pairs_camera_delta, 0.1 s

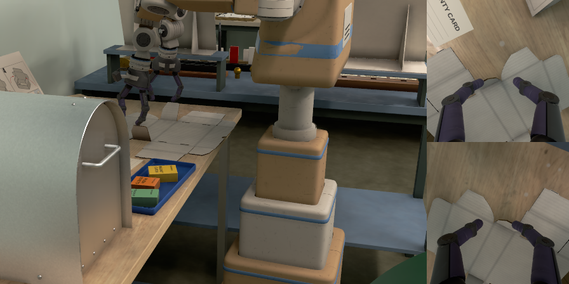R -166 -149 1939, -13 87 47, 99 7 15, 53, tips 0 -36 146, 0 33 145. L -243 -72 1717, -20 94 27, -72 -32 61, 53, tips 0 36 146, 0 -34 146. Base. Camera 580, 2 -94 -33

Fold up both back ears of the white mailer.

R: position x=+0 y=+1 z=+14 rotation rx=-0.3 ry=-3.0 rz=-0.7 grip=-9 thumb thumb_x=+0 thumb_y=+0 thumb_z=+0 index index_x=+0 index_y=-7 index_z=+0 | L: position x=-7 y=+9 z=-9 rotation rx=+0.7 ry=+2.5 rz=+0.9 grip=-9 thumb thumb_x=+0 thumb_y=+0 thumb_z=+0 index index_x=+0 index_y=+7 index_z=+0 | base forward=+0 left=+0 turn_left=+0.0
